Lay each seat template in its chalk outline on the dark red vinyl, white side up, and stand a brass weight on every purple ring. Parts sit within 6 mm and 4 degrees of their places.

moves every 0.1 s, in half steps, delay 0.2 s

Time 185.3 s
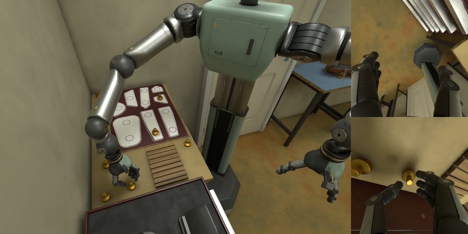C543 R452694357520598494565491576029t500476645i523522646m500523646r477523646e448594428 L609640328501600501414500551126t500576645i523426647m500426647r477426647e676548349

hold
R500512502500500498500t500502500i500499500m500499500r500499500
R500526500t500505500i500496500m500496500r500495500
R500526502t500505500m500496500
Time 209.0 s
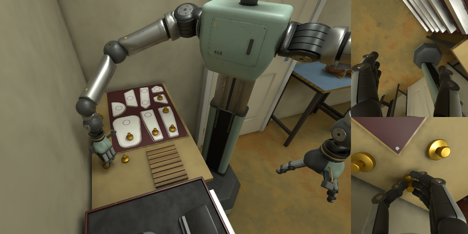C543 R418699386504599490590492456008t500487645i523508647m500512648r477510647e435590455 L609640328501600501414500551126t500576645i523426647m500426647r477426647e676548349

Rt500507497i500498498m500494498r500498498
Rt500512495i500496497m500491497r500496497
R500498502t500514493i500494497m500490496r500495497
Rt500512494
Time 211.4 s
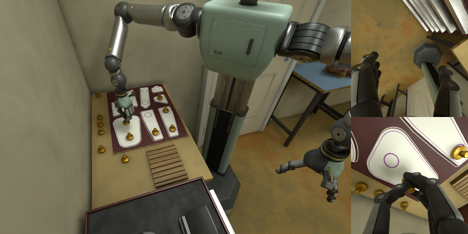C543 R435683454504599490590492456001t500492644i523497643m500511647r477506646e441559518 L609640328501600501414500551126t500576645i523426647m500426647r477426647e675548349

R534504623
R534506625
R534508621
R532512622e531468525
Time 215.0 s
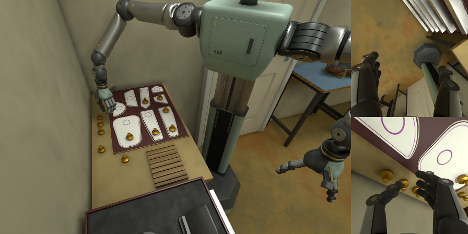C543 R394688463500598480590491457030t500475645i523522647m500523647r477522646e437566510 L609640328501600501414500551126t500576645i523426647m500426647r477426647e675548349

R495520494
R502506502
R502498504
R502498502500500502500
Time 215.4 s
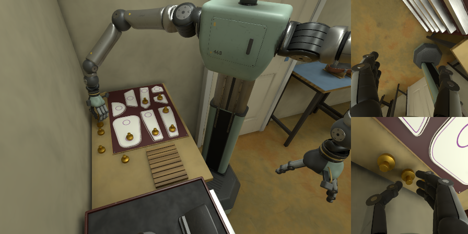C543 R389694458499598479590491457030t500475645i523522647m500523647r477522646e436571506 L609640328501600501414500551126t500576645i523426647m500426647r477426647e675548349

R502498500
hold
hold
hold
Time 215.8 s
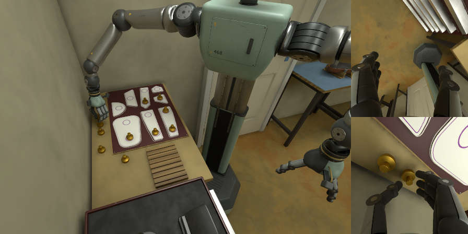C543 R389694458499598479590492457030t500475645i523522647m500523647r477522646e436571506 L609640328501600501414500551126t500576645i523426647m500426647r477426647e675548349

hold
R502496502
hold
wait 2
R502512502t500504500i500497500m500496500r500497500
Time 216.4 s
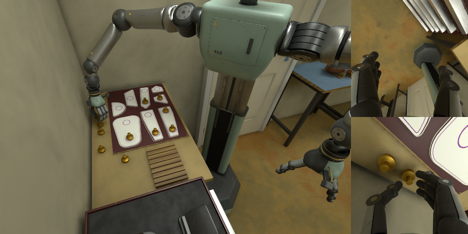C543 R389693458499598479590492457030t500475645i523522647m500523647r477522646e436571506 L609640328501600501414500551126t500576645i523426647m500426647r477426647e675548349

R500526502t500506500i500495500m500495500r500495500
R500526500t500506500i500495500m500495500
R500516500t500506500i500495500m500495500r500495500
R502508502t500506500i500495500m500495500r500495500
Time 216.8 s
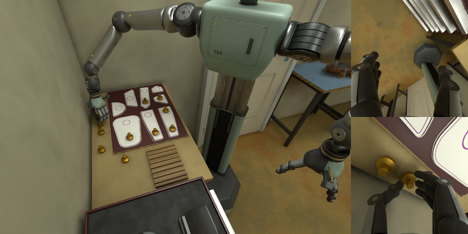C543 R389698458499598479590492457021t500480645i523518647m500519647r477518646e435573504 L609640328501600501414500551126t500576645i523426647m500426647r477426647e675548349

Rt500506500i500495500m500495500r500495500
Rt500506500i500495500m500495500r500495500
Rt500506500i500495500m500494500r500495500
Rt500506500i500495500m500499500r500495500
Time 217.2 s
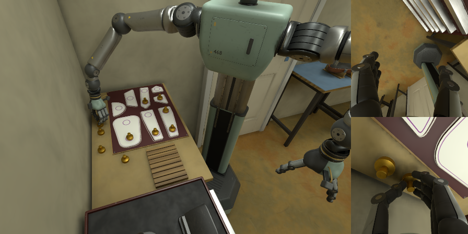C543 R389699458499598479590492457010t500486645i523512647m500514647r477513647e435574503 L609640328501600501414500551126t500576645i523426647m500426647r477426647e675548349

Rt500500499i500495500m500500499r500495500
R502498500i500495500r500495500
Rt500508497i500497499m500493498r500497499
Rt500515494i500496497m500491497r500495497
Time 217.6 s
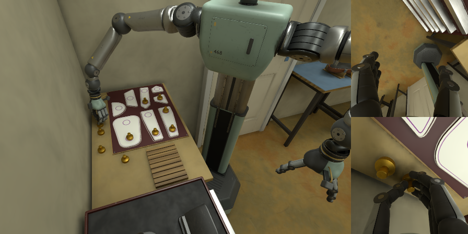C543 R389699458499598479590492457008t500488645i523507647m500513647r477509647e435574504 L609640328501600501414500551126t500576645i523426647m500426647r477426647e675548349

Rm500492498
Rt500513494i500497498m500491497r500494497
hold
Rt500511495i500499500m500490496r500493497
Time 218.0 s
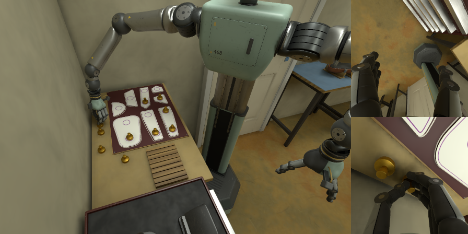C543 R389699458499598479590492457002t500492644i523503644m500512647r477509647e435574503 L609640328501600501414500551126t500576645i523426647m500426647r477426647e675548349

hold
R502494502
R502490502
R502480500
R504470504
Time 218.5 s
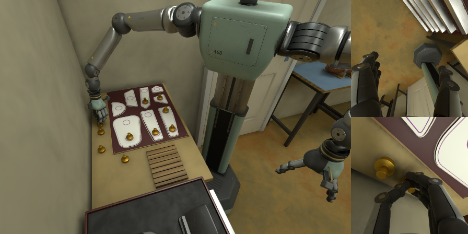C543 R389698458499598479590492457002t500492644i523502644m500512647r477509647e435574504 L609640328501600501414500551126t500576645i523426647m500426647r477426647e675548349

R515456527500494500500
R525446554500486500500m500489496r500492497
R540452583500476500500t500513494i500499499m500488495r500491496
R550468602502468498500t500515493i500498499m500487495r500490496
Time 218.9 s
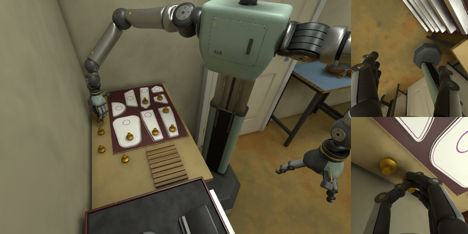C543 R391690464500598479592492462002t500492644i523502644m500512647r477509646e437567511 L609640328501600501414500551126t500576645i523426647m500426647r477426647e675548349

R553482611504462498500t500515492i500497499r500490495e524456546
R553488609502458500500t500515492m500486494e528464542
R553494609502458500500r500489495
R555498611504458500500
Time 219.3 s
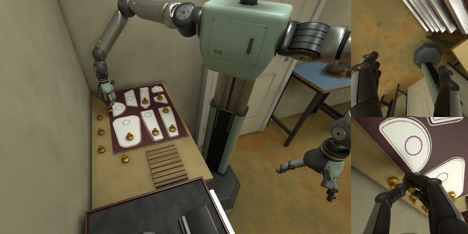C543 R402685487506598482599492488001t500493644i523499643m500512647r477508646e443556521 L609640328501600501414500551126t500576645i523426647m500426647r477426647e675548349

R555502611504458500500
R555506613502460500500
R552514606502464500500
R545522596502470500500
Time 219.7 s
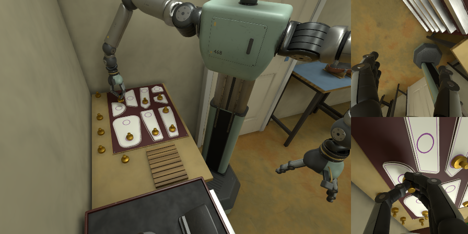C543 R414686511511598487598491519001t500493644i523499643m500512647r477508646e447549525 L609640328501600501414500551126t500576645i523426647m500426647r477426647e675548349

R530530563502482500500
R515532531
R505522510
R502506502
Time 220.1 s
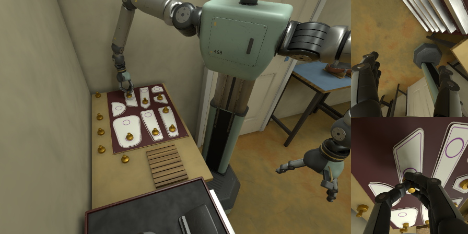C543 R420693525513599490594491533001t500493644i523499643m500512647r477508646e446552524 L609640328501600501414500551126t500576645i523426647m500426647r477426647e675548349

hold
hold
R502504500t500511495m500489496r500492497
R502510500t500504499m500496499r500497499
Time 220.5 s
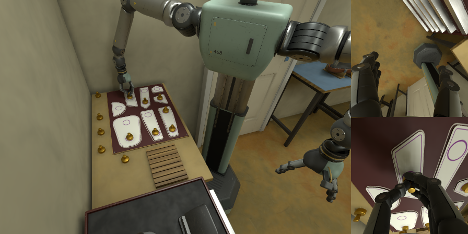C543 R420694525513599490594491533001t500493644i523499643m500512647r477508646e446553524 L609640328501600501414500551126t500576645i523426647m500426647r477426647e675548349

R500508500t500499500m500501500r500501500
R500504500i500501500
Rt500500499i500502500
Rt500499499m500501499r500501499
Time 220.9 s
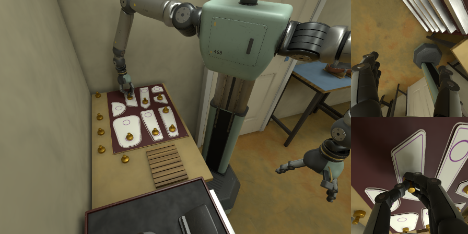C543 R420696525513599490594491533004t500491645i523499643m500513647r477510647e445554523 L609640328501600501414500551126t500576645i523426647m500426647r477426647e675548349

Rt500497500i500504501m500503500r500503500
R502496502t500492500i500511502m500507500r500507500
R502472502t500486500i500516503m500511500r500512500
R498448496t500486501i500517503m500510500r500512500
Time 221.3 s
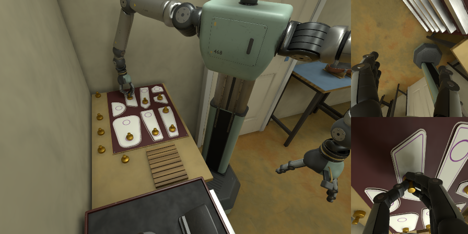C543 R420696525513599490594491533011t500488644i523504644m500517647r477513646e445554523 L609640328501600501414500551126t500576645i523426647m500426647r477426647e675548349

R479446468498512500500t500491501i500512502m500505500r500507501e518466516
R458458434498524500500t500496500i500507501m500501500r500502500e509490509
R441476413498536500500i500504500m500498500
R433488404496544498500
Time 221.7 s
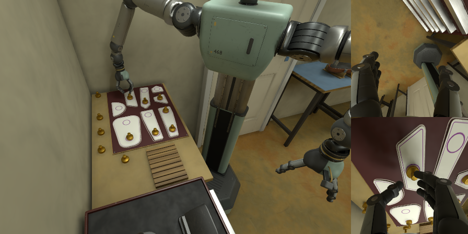C543 R415686518512599488597491524031t500476645i523520646m500525647r477523647e448548526 L609640328501600501414500551126t500576645i523426647m500426647r477426647e675548349

R431496404496546498500m500498500
R433500406496548500500
R435504404496548502500
R435506404496546502500
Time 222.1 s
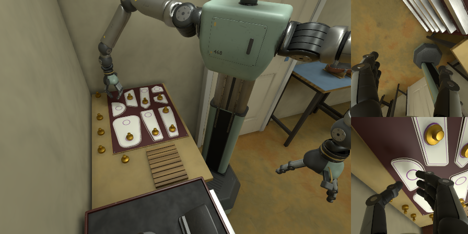C543 R400685497507598482599491490029t500476645i523522646m500523647r477523646e444555522 L609640328501600501414500551126t500576645i523426647m500426647r477426647e675548349

R437514408498542500500
R444522419498536500500
R465530447498520502500
R484532475498508502500
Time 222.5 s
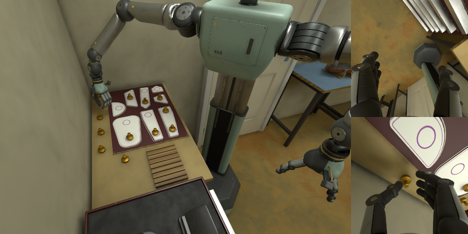C543 R386688477500598479591491460029t500476645i523522646m500523647r477523646e438565513 L609640328501600501414500551126t500576645i523426647m500426647r477426647e675548349

R498520496
hold
hold
hold
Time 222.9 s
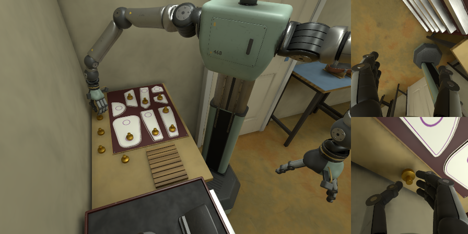C543 R384693474499598479590491457029t500476645i523522646m500523647r477523646e437569509 L609640328501600501414500551126t500576645i523426647m500426647r477426647e675548349

R502514500t500501500i500499500m500498500r500499500
R500528500t500504500i500496500m500494500r500496500
R502526500
R502516502t500504500i500496500m500494499r500496500
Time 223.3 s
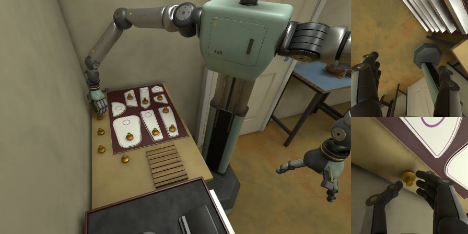C543 R384696474499598479590492457026t500477645i523521646m500521647r477521646e436571508 L609640328501600501414500551126t500576645i523426647m500426647r477426647e675548349

Rt500504500i500496500m500494499r500496500
R502500502t500504500i500496500m500495500r500496500
Rt500504500i500496500m500496500r500496500
Rt500504500i500496500m500496500r500496500
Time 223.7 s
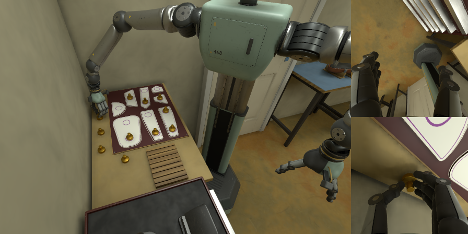C543 R384699474499598479590492457015t500482645i523516646m500514646r477517646e436573507 L609640328501600501414500551126t500576645i523426647m500426647r477426647e675548349

Rt500504500i500496500m500501500r500496500
Rt500504500i500495500r500495500
Rt500504500i500495500r500495500
Rt500499500i500495500r500495500
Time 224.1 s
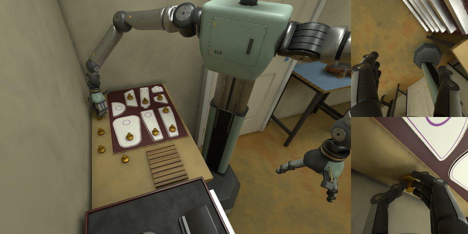C543 R383699474499598479590492457010t500486645i523511646m500513647r477512646e436573506 L609640328501600501414500551126t500576645i523426647m500426647r477426647e675548349

Ri500495500r500495500
Ri500495500r500495500
Rt500507498i500498499m500496499r500498499
Rt500512496i500497498m500494498r500496498
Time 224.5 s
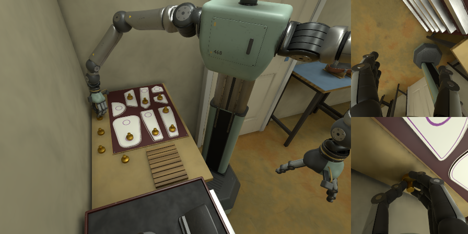C543 R384699474499598479590492457011t500485645i523506647m500514647r477507647e436573506 L609640328501600501414500551126t500576645i523426647m500426647r477426647e675548349

Rt500510497i500499499m500495499r500498498
Rt500509497i500499499m500494498r500496498
R502494502t500509496i500498499m500493497r500495497
R504490502t500509496m500492497r500494497
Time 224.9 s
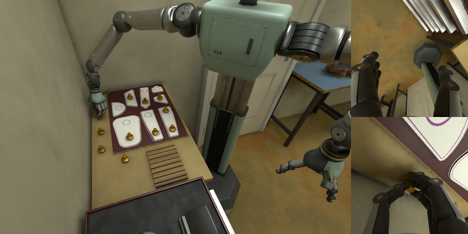C543 R383699474499598479590492457006t500490644i523504645m500513647r477506646e436573506 L609640328501600501414500551126t500576645i523426647m500426647r477426647e675548349

R502480500t500510495i500497498m500490496r500493497
R504470504t500511495i500497499
R522454520502498500500
R544442540t500512495
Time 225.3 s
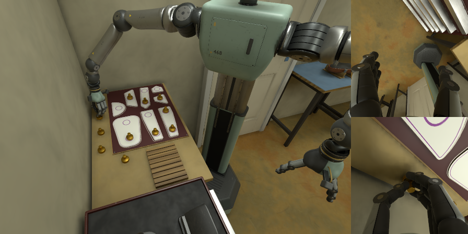C543 R384696474499598479590492457004t500491644i523501643m500513646r477505645e437570508 L609640328501600501414500551126t500576645i523426647m500426647r477426647e675548349

R568454564504500500500t500513494i500498499m500489496r500493497
R588476580506502497500t500514493i500498499m500488496r500492497e534444557
R592498582506500495500t500514493i500498499m500487495r500491496e530458543
R581514573e523470530
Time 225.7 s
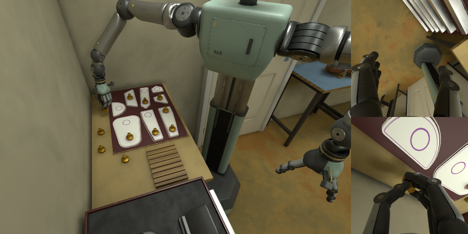C543 R397687487499598482590493457003t500492643i523499643m500513647r477505646e443557520 L609640328501600501414500551126t500576645i523426647m500426647r477426647e675548349

R555530551502500498500e507494509
R526534524
R511524505
R502506504
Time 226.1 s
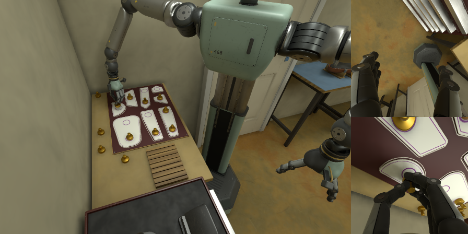C543 R409693497501599484590492457003t500492643i523498643m500512647r477505646e445555523 L609640328501600501414500551126t500576645i523426647m500426647r477426647e675548349

hold
hold
R502504504t500510495m500490496r500494498
R500510504t500504498m500496499r500498499
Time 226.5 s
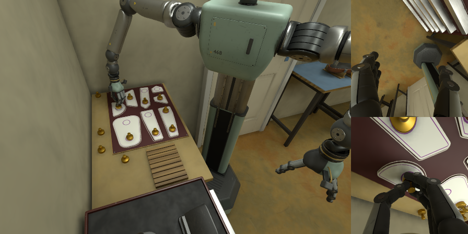C543 R409694498501599484590492457003t500492643i523498643m500512647r477505646e444556523 L609640328501600501414500551126t500576645i523426647m500426647r477426647e675548349

R500510502t500499500m500501500r500501500
R500504500i500501500
R502500502i500502500m500501500r500501500
R504500502t500499500
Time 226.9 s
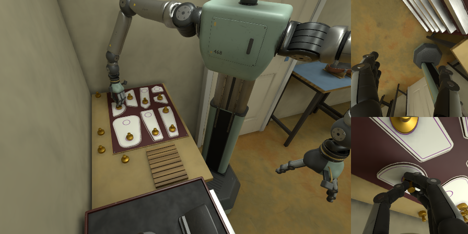C543 R409696498501599484590492457006t500490644i523498642m500514647r477506646e444557522 L609640328501600501414500551126t500576645i523426647m500426647r477426647e675548349

Rt500497500i500504501m500502500r500503500
R504494502t500492500i500511502m500507499r500510500
R502468502t500486500i500518503m500511499r500516500
R499442492t500487501i500518503r500517500
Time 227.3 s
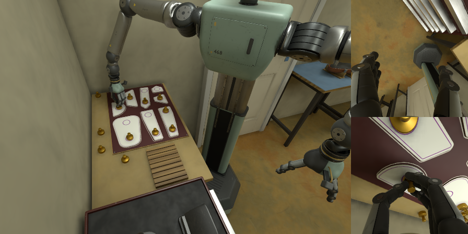C543 R409696498501599484590492457012t500487644i523503643m500517647r477510646e444557522 L609640328501600501414500551126t500576645i523426647m500426647r477426647e675548349

R489444449t500492501i500513502m500505500r500509501
R479462404498500502500i500507501m500500501r500502501
R472480378t500499500m500498500
R470492372496500500500i500502500m500497500
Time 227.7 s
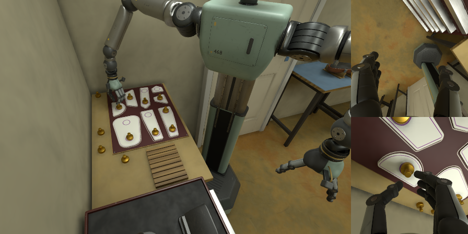C543 R406686488500599483590492457032t500476645i523520646m500525646r477524647e445553523 L609640328501600500414500551126t500576645i523426647m500426647r477426647e675548349

R470500372496500500500
R470504374496500502500
R472512378496500502500
R475520390496500502500
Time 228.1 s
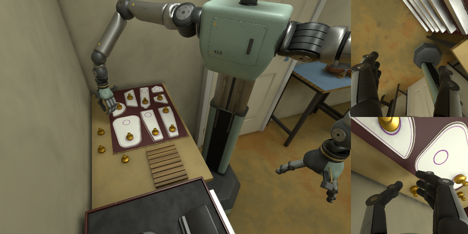C543 R399686459500598481590492457029t500476645i523522646m500523646r477523647e439563513 L609640328501600501414500551126t500576645i523426647m500426647r477426647e675548349

R485530425
R492534463
R499524492
hold
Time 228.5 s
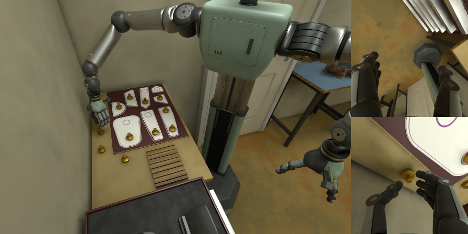C543 R395692442499598479590492457029t500476645i523522646m500522646r477523647e434574502 L609640328501600501414500551126t500576645i523426647m500426647r477426647e675548349

hold
hold
R500510502t500501500i500499500m500499500r500498500
R498520502498500500500t500504500i500496500m500495500r500495500e494510484
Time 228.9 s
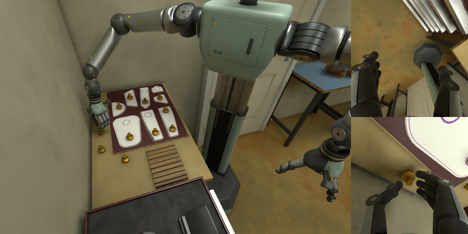C543 R395693442499598479590492457029t500476645i523522646m500522646r477523647e434574501 L609640328501600501414500551126t500576645i523426647m500426647r477426647e675548349

R498522502r500494500
R498514502t500504500i500496500m500495500r500494500
R502508504t500504500i500496500m500495500r500494500
R504500502t500504500i500496500m500495500r500494500
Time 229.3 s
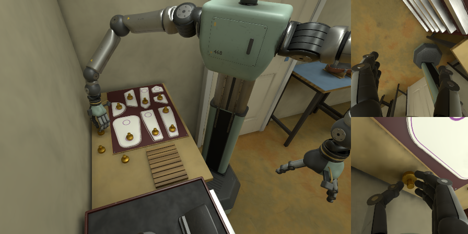C543 R394698442499598478590491457021t500479645i523519646m500518646r477517647e434576499 L609640328501600501414500551126t500576645i523426647m500426647r477426647e675548349

Rt500504500i500496500m500495500r500494500
Rt500504500i500496500m500495500r500494500
Rt500504500i500496500m500495500r500494499
Rt500504500i500496500m500495500r500494499
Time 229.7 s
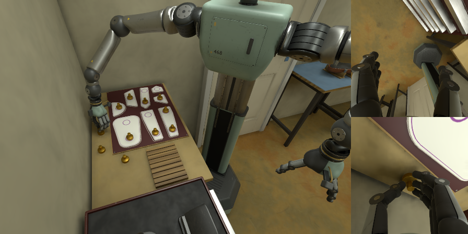C543 R395698443499598478590492457011t500484645i523514646m500513647r477511647e434576499 L609640328501600501414500551126t500576645i523426647m500426647r477426647e675548349

Rt500504500i500496500m500495499
Rt500499500i500495500m500500499r500499500
Ri500495500
Ri500495500
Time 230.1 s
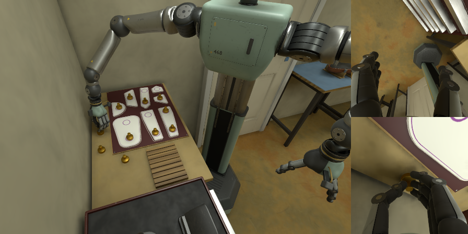C543 R395698442499598478590492457006t500486645i523509646m500510647r477507647e434576499 L609640328501600501414500551126t500576645i523426647m500426647r477426647e675548349

Rt500505499i500499500m500498500r500497499
Rt500512496i500497498m500494498r500493497
Rt500518492i500494496m500490496r500490495
Rt500515493i500495497
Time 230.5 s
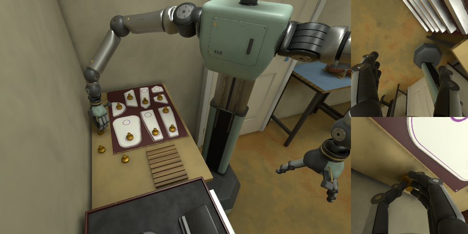C543 R395698443499598478590492457005t500487645i523505646m500510646r477507647e434576499 L609640328501600501414500551126t500576645i523426647m500426647r477426647e675548349

R502494500t500510495i500498499m500492497r500491496
R502490500t500509496
R502480500
R507470505
